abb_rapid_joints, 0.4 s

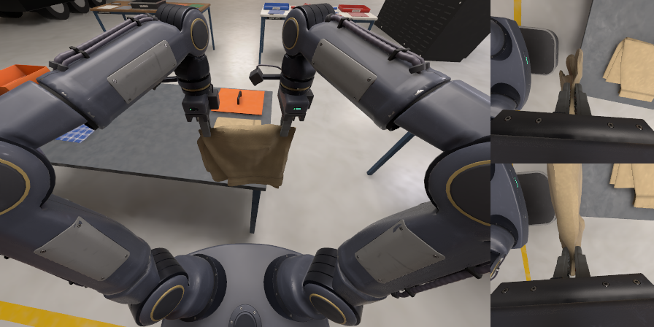R joints -48 17 -22 75 -12 98 116, 404 -108 1152, 0 0 -100, 100 1 0, 8. L joints -36 16 -5 76 -16 99 -60, 403 108 1152, 0 0 -100, 100 1 0, 7. Torso joints 452. Base. Head 0 52. Camera 47 1 1459, 61 0 -79, 0 -100 0
T_ROB_R: MoveAbsJ [-48.1,16.8,-21.9,75.4,-11.6,98.0,115.5], vmax, fine, tool0;
T_ROB_R: g_MoveTo 7.7;
T_ROB_L: MoveAbsJ [-35.7,15.7,-4.6,75.7,-15.9,98.9,-59.6], vmax, fine, tool0;
T_ROB_L: g_MoveTo 6.8;
Set_torso [452.3];
Set_base [0.0,0.0,0.0];
Set_head [0.0,52.1];

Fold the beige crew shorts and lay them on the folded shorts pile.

T_ROB_R: MoveAbsJ [-48.1,16.9,-21.9,75.2,-11.6,98.1,115.5], vmax, fine, tool0;
T_ROB_R: g_MoveTo 4.3;
T_ROB_L: MoveAbsJ [-35.6,15.8,-4.6,75.6,-15.9,98.9,-59.8], vmax, fine, tool0;
T_ROB_L: g_MoveTo 4.4;
Set_base [7.1,-88.5,9.8];
